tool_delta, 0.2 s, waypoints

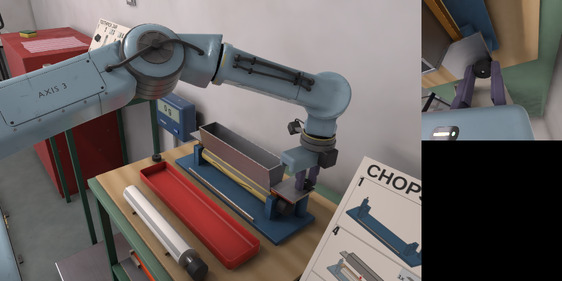R 219 417 572, 0 100 0, 87 0 49, 25. Base. Camera 533, 0 49 87, 100 -1 0

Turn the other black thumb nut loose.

R506498500500500446475 B500500500
